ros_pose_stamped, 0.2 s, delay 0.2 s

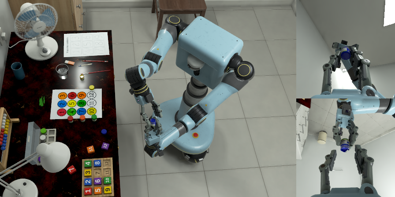R 639 81 419, 10 61 -78, -99 15 -1, 50. L 640 82 385, -4 -13 99, -91 41 2, 25. Camera 1324 486 1753, -47 -31 -83, -63 77 7
right_pose: {position: {x: 0.6390, y: 0.0810, z: 0.4193}, orientation: {x: -0.615, y: 0.716, z: 0.212, w: 0.252}}
right_gripper: {position: 0.0504}
left_pose: {position: {x: 0.6400, y: 0.0816, z: 0.3846}, orientation: {x: 0.044, y: -0.049, z: 0.541, w: 0.839}}
left_gripper: {position: 0.0248}

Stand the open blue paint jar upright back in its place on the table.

right_pose: {position: {x: 0.6401, y: 0.0834, z: 0.4155}, orientation: {x: -0.615, y: 0.716, z: 0.212, w: 0.253}}
right_gripper: {position: 0.0433}
left_pose: {position: {x: 0.6396, y: 0.0815, z: 0.3850}, orientation: {x: 0.044, y: -0.050, z: 0.541, w: 0.839}}
left_gripper: {position: 0.0000}
